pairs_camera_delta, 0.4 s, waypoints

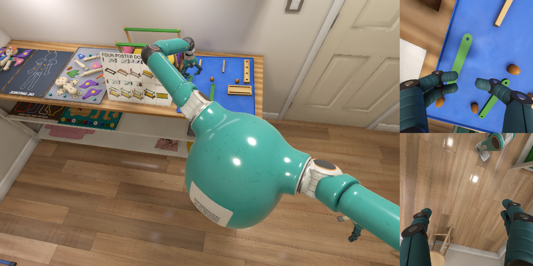R 598 367 861, 5 50 87, -20 -84 50, 126, tips 0 -75 146, 12 74 147, -12 74 147. L -49 -368 1313, 7 50 86, 97 -24 6, 27, tips 0 23 130, 12 -21 130, -12 -21 130. Base. Camera 1024, -5 -51 -86

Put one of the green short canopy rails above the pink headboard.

R: index index_x=+0 index_y=+0 index_z=+0 middle middle_x=+0 middle_y=+0 middle_z=+0 | L: position x=-17 y=+40 z=+65 rotation rx=+0.4 ry=+8.6 rz=+15.4 thumb thumb_x=+0 thumb_y=+0 thumb_z=+0 index index_x=+0 index_y=+1 index_z=+0 middle middle_x=+0 middle_y=+1 middle_z=+0 | base forward=+0 left=+0 turn_left=+0.0
